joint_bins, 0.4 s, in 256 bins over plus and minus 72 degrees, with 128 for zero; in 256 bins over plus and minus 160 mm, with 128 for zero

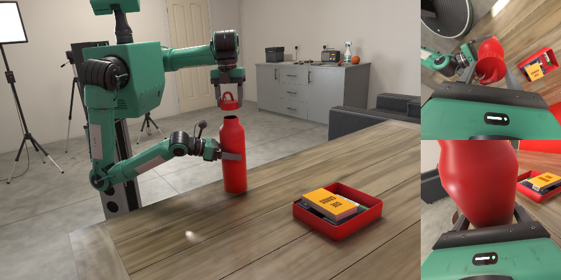R joints -11 3 4 127 -146 49 -28, 542 -209 162, 89 35 -30, 37 -93 0, 89. L joints 93 -12 -80 69 -91 100 166, 535 -210 347, 0 1 -100, 100 -10 0, 65. Torso joints 656. Camera 748 -1230 576, -26 91 -32, 96 25 -9

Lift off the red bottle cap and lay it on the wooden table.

129 132 137 131 131 132 133 184 131 132 126 129 132 127 123 127 127
